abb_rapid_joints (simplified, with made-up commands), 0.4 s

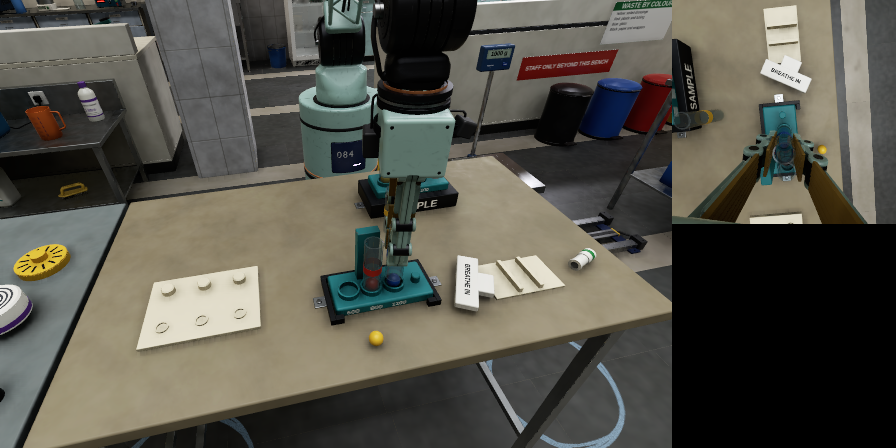R joints 6 38 98 0 45 -83, 818 -86 978, -1 0 -100, 97 -24 -1, 31. Torso joints 112. Base. Camera 1230 -269 1369, -77 15 -61, 21 98 -2
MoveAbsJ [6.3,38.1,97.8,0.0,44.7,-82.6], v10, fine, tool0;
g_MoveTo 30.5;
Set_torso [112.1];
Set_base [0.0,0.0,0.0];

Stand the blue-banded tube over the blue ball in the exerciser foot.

MoveAbsJ [6.2,38.6,98.5,-0.2,43.1,-81.9], v30, fine, tool0;
g_MoveTo 25.0;
